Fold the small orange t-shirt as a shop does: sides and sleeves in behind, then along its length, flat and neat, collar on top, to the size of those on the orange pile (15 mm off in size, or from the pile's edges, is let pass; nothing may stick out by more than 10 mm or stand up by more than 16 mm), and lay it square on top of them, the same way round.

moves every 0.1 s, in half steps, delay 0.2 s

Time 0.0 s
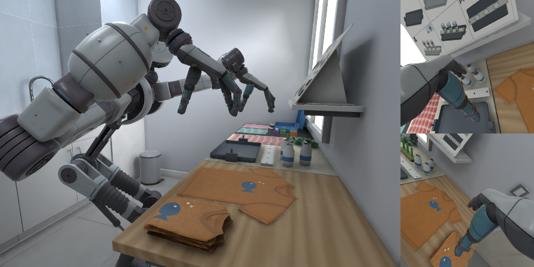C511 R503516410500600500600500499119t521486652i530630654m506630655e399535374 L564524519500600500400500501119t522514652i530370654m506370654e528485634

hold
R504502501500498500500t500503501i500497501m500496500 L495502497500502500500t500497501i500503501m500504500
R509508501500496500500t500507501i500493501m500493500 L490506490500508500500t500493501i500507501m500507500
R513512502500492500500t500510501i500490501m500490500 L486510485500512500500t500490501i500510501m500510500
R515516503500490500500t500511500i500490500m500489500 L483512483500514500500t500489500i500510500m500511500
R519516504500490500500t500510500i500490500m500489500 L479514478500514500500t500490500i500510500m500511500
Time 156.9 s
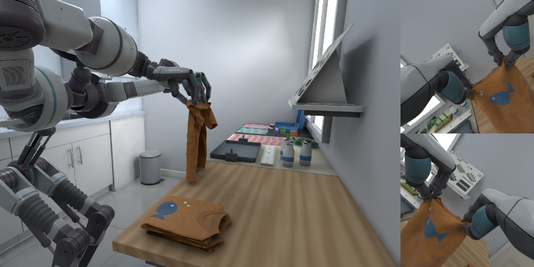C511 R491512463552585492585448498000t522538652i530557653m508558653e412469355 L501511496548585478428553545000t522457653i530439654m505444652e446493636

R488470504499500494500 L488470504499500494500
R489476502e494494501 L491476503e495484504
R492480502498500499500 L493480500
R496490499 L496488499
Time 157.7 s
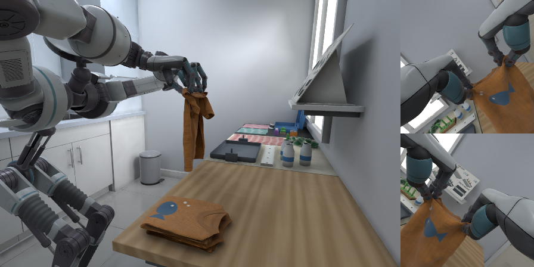C511 R488502464555583490583444499000t522538652i530557653m508558653e409464356 L498502497551583478430555544000t522457653i530439654m505444652e444488636

L500500500
hold
hold
hold
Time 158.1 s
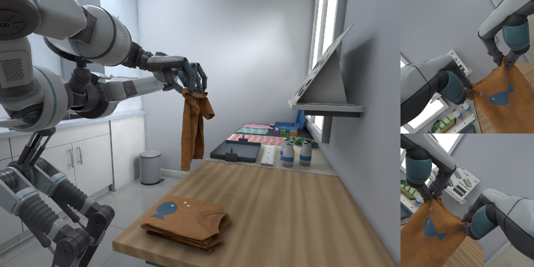C511 R488502464555583490583444499000t522538652i530557653m508558653e409464356 L498502497552583477430556544000t522457653i530439654m505444652e444489637

hold
hold
hold
hold
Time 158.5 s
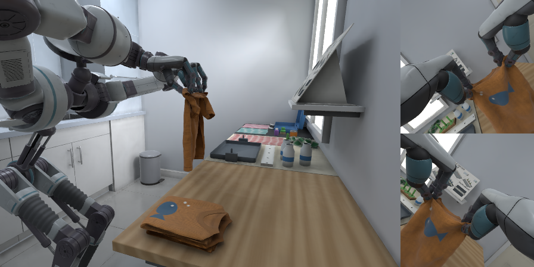C511 R488503464555583490583445499000t522538652i530557653m508558653e409464356 L498502497552583477430556544000t522457653i530439654m505444652e444489637

hold
hold
hold
hold
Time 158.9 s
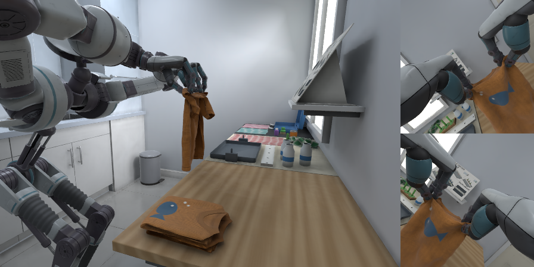C511 R488503464555583490583445499000t522538652i530557653m508558653e409464356 L498502497552583477430556544000t522457653i530439654m505444652e444489637

hold
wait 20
R508498491 L507498493
R517496483 L519498484
R524496475 L524498475502500501500
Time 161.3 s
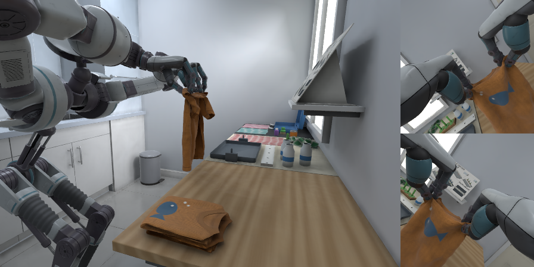C511 R488503464555583490583445499000t522538652i530557653m508558653e409464356 L498502497552583477430556544000t522457653i530439654m505444652e444489637

R529496472 L528496473
R533496469 L533494469e525488471
R535494466502500501500 L537494467500500500500
R539494461 L539494464
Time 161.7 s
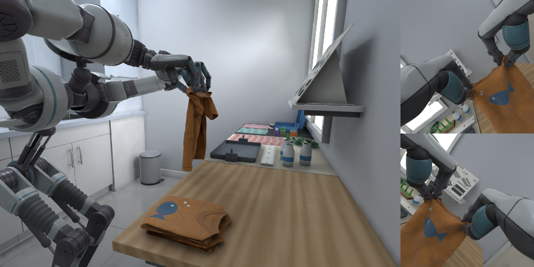C511 R492502459555583490583445499000t522538652i530557653m508558653e407466354 L502502493551583478429555544000t522457653i530439654m505444652e448488632

R544494457e485524480 L544496460499500502500
R549496456e486524481 L549496456501500503500
R552496453502500501500e487522484 L552496456
R555498453 L553496454
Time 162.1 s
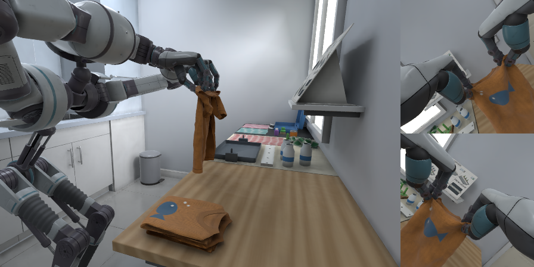C511 R501501451554584491584445498000t522538652i530557653m508558653e403470350 L511501485550583478429555545000t522457653i530439654m505444652e455486624

R557496452502500501500 L557496452500500500500e531492451
R558498450 L560498452e531494448
R561498450500500500500 L561498450e530496446
R564502447 L562504448500500500500e531504444
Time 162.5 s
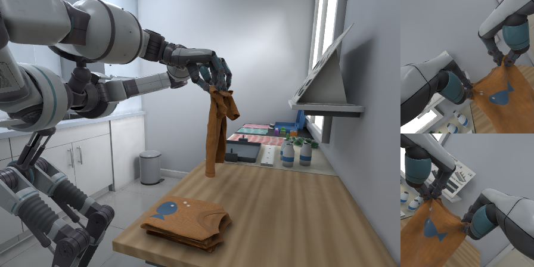C511 R512500442553584491585447498000t522538652i530557653m508558653e401473347 L522500475549585478428553545000t522457653i530439654m505444652e462485613

R566500446 L565502448e530502443
R566502446500498500500 L568502447e528502442
R565502448 L567502449500500500500e525500442
R564504449 L566504451e525504439
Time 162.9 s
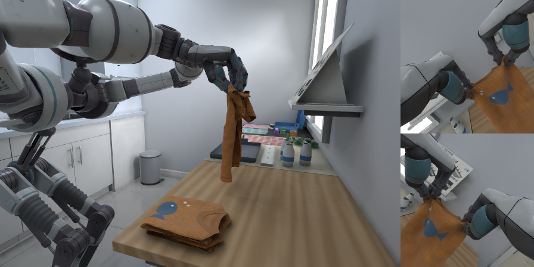C511 R526500430552585491585448498000t522538652i530557653m508558653e401476346 L536500464548585479428552545000t522457653i530439654m505444652e468484601

R566504453 L566504453e521506444
R566506458502500501500 L567506459e520504443
R565504462 L567504463e516502448
R563504468 L563506468498500499500
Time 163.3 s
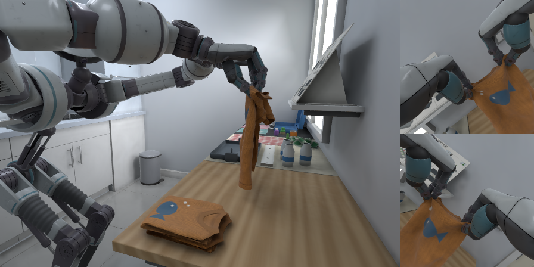C511 R540501420551585492586448499000t522538652i530557653m508558653e404478347 L550501453547586479427551546000t522457653i530439654m505444652e474484588

R561506472 L561508472
R559508475 L559508475
R556508478e530512516 L558508479e507506458
R551508482 L553510483
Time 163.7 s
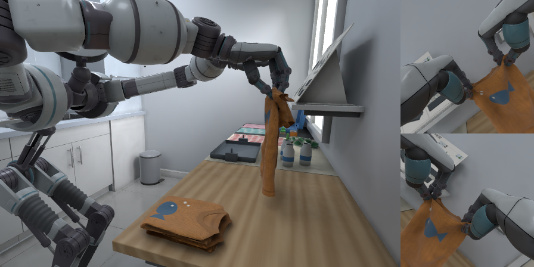C511 R553502412551586492586449498000t522538652i530557653m508558653e409478350 L563502446547586479427551546000t522457653i530439654m505444652e477485577

R549508482499502497500 L547508484
R543506486 L543506486
R538508490 L538506490
R531506490 L535506492
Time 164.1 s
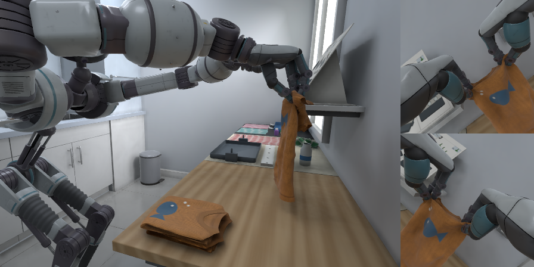C511 R565504408551586492586449498000t522538652i530557653m508558653e415479354 L575504441547586479427551546000t522457653i530439654m505444652e479487568

R526504491 L526506494
R515502496 L515502496
L504500498
R499500502 Le500494500
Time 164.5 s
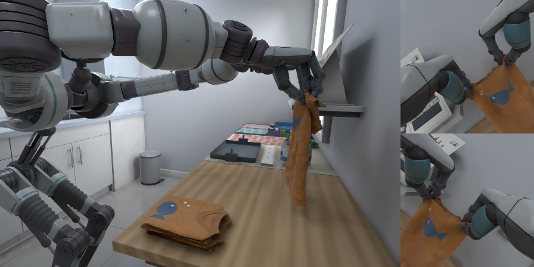C511 R572505406551586492586449498000t522538652i530557653m508558653e419480357 L582506439547585479427552545000t522457653i530439654m505444652e480489563

hold
hold
hold
hold
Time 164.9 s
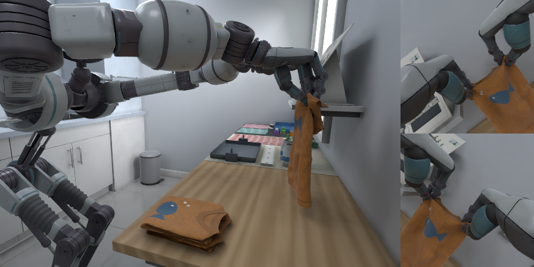C511 R573506406551585492586448498000t522538652i530557653m508558653e420480357 L583505439548585479428552545000t522457653i530439654m505444652e480488562

hold
hold
hold
hold
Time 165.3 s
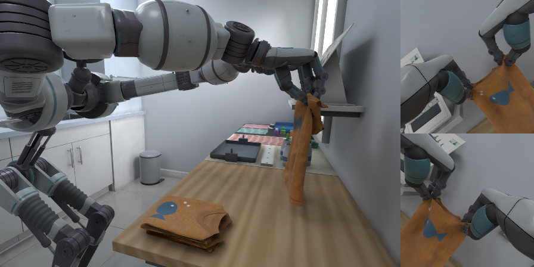C511 R573506406551585492586448498000t522538652i530557653m508558653e420480357 L583506439548585479428552545000t522457653i530439654m505444652e480488562

hold
hold
hold
hold
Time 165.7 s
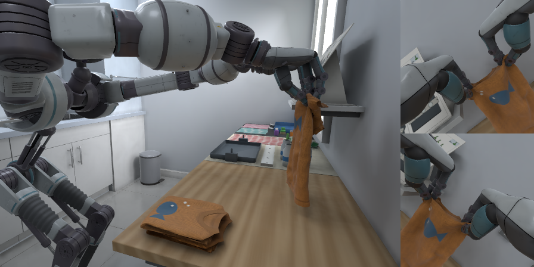C511 R573506406551585492586448498000t522538652i530557653m508558653e420480357 L583506439548585479428552545000t522457653i530439654m505444652e480488562

hold
hold
hold
hold
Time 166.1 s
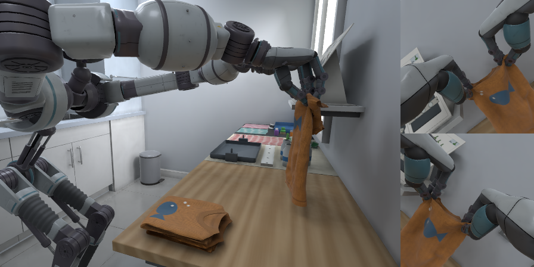C511 R573506406551585492586448498000t522538652i530557653m508558653e420480357 L583506439548585479428552545000t522457653i530439654m505444652e480488562

hold
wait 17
R494508501 L496508502
R491516503 L489516505501500503500
R485522504501500503500 L485522507
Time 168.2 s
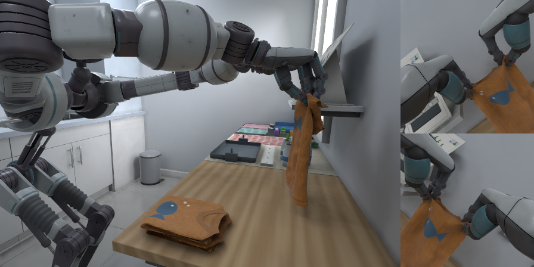C511 R573506406551585492586448498000t522538652i530557653m508558653e420480357 L583506439548585479428552545000t522457653i530439654m505444652e480488562

R482522505 L483522508
R478522507501500503500 L478522507501500503500
R474522509501500503500 L474520509
R468518512502500504500e486510485 L469518510502500504500e499498523
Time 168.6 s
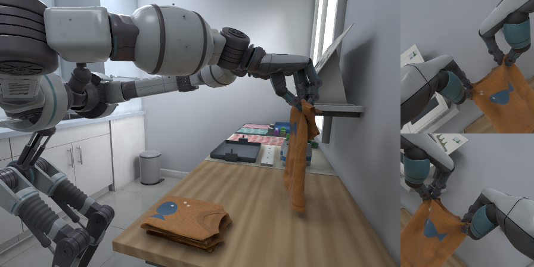C511 R569510407550586492586449497000t522538652i530557653m508558653e418481356 L579511440547586479427551545000t522457653i530439654m505444652e480491565

R462516513501500506500e483510483 L462518513502500504500e499496526
R458516512501500506500 L457514514501500506500e495496528
R455516515501498506500 L453518516501500506500e495500533
R453520516501498506500 L454520517503500507500
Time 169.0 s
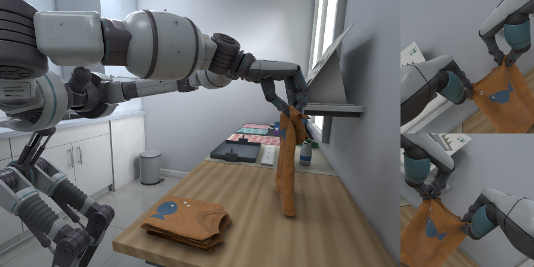C511 R562514409548587492587452497000t522538652i530557653m508558653e415483353 L572514442544587479426549546000t522457653i530439654m505444652e480491570

R453524516503500507500 L453524516504500508500
R454526517503500509500 L454526514503500509500
R453534516502500511500 L453536516503500509500
R455540515502500511500 L455540515503500509500e495508525
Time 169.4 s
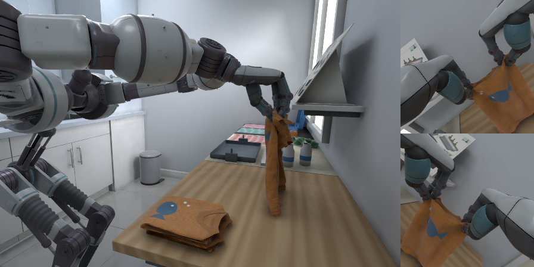C511 R552519413545589494589455497000t522538652i530557653m508558653e411485349 L562519446541589481423545546000t522457653i530439654m505444652e478492577

R455546515502500511500 L455542515502500511500e495504521
R455546515505500511500 L454544514504500512500e495508521
R454550514504500512500 L454552517504500512500e496512519
R454546517502500511500 L455546515504500512500
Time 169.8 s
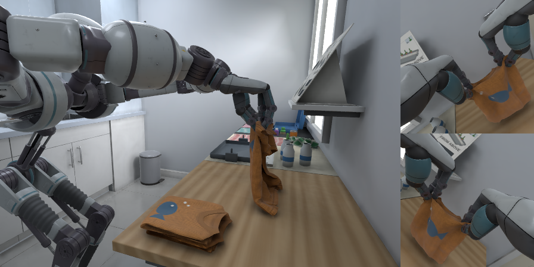C511 R542528416538592495592462496000t522538652i530557653m508558653e407485347 L552528449534592482421539547000t522457653i530439654m505444652e477494582

R453548516502500511500 L453548516505500511500
R454546514505500511500e486520488 L453546516503500509500
R454548514505500511500 L455548515503500509500
R455550515502500511500 L457550514505500511500e496510517
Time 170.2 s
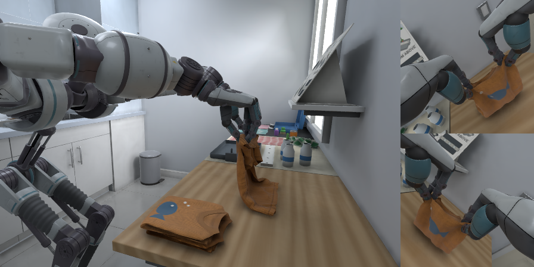C511 R531538420531595498595469495000t522538652i530557653m508558653e404487344 L541538453527595485418531548000t522457653i530439654m505444652e477497587

R458548515502500511500 L457550514504500512500e496508512
R457548514502500511500 L455548515502500511500e496516517
R457548514503500509500 L457548514503500509500e496516517
R458546515503500509500 L459544513503500509500
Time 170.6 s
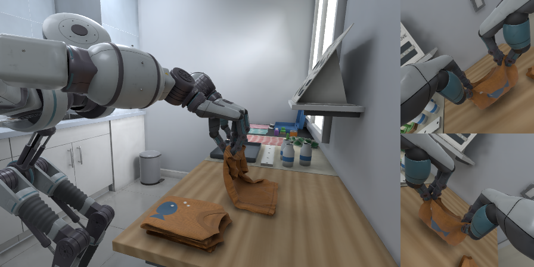C511 R522549423524597500597476494000t522538653i530557653m508558653e402491342 L532549456520597487416524548000t522457653i530439654m505444652e476500590

R459544513503498509500 L460544512503500509500
R462544513502500508500 L461544514503500509500
R462542513502500508500 L462542513503500507500
R464538514503500507500 L463538511503500507500
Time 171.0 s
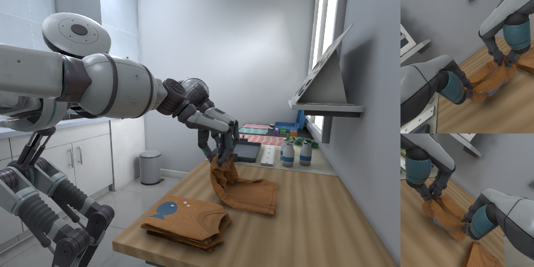C511 R512558426518598502598482494000t522538653i530557653m508558653e400493341 L522558459514598489415518549000t522457653i530439654m505444652e475504593

R466536511503500507500e493520493 L465536512503502507500e497510508
R467534509501500506500 L468534512501500506500e495508514
R469532510501500506500 L469532510501500506500
R472528510501500506500 L472528510502500504500
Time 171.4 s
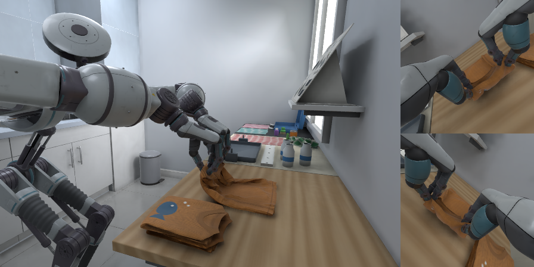C511 R505567428514599503599487494000t522538653i530557653m508558653e398496340 L515567462510599490414513549000t522457653i530439654m505444652e474508596

R474528509 L474528509502500504500
R478524507501500503500 L478524507502500504500
R478522507502500504500 L481522506501500506500
R481518506 L481520506
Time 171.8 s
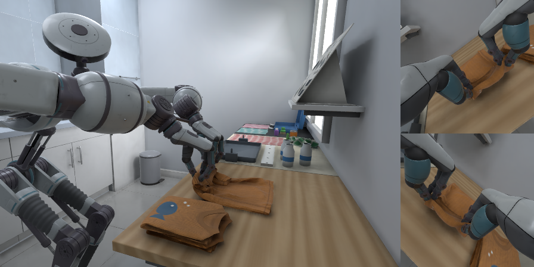C511 R499573430511599504599489494000t522538653i530557653m508558653e398499339 L509573464507599491414511549000t522457653i530439654m505444652e473510598

R485516504501498503500 L484516506501500503500
L491508503
R497504501
hold
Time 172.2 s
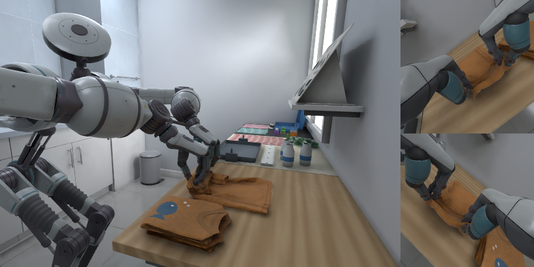C511 R495576432509600505599491494000t522538653i530557653m508558653e397500338 L505576465505600491413508549000t522457653i530439654m505444652e473513599

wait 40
Rt503531489i498484492m499493496 Lt503470488i499521490m502504497
Rt501518494i499499498m498505499 Lt501484494i500505497m501493500
Rt499498500i500519502m499522502 Lt500505500i500484500m499476503
Rt499488501i500529501m498527502 Lt499516501i501476501m500474502
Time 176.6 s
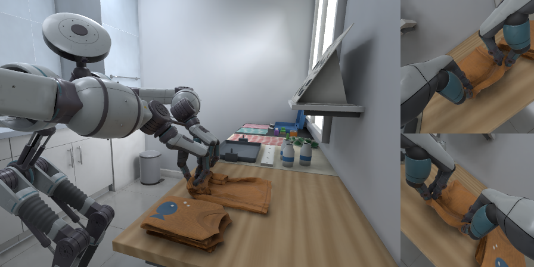C511 R495577432509600505599492494000t522539653i530558653m508558653e397500338 L505576465505600491413508549000t522457653i529439654m505444652e473513599

Rt499484502i500528500m499524501 Lt499520502i500477501m501479501
Rt500488501i500516500 Lt499514501i500484500m501486500
Rt500496500i500505500 Lt500504500i500494499m500493500
Rm500501500
